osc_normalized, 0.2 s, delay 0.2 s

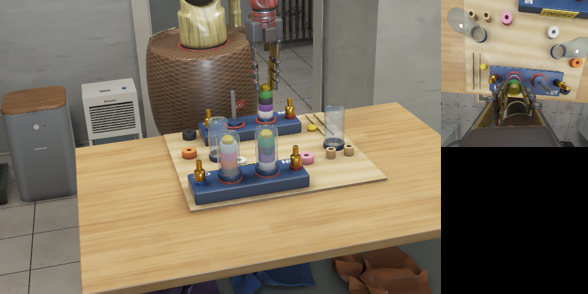R 482 -150 161, 0 -1 -100, -31 -95 1, 34. Base. Camera 1724 -1244 769, -72 54 -44, 62 78 -6

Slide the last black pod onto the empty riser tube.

[-0.016, -0.024, 0.113, 0.002, -0.002, 0.049, 0.21, 0.000, 0.000, 0.000]
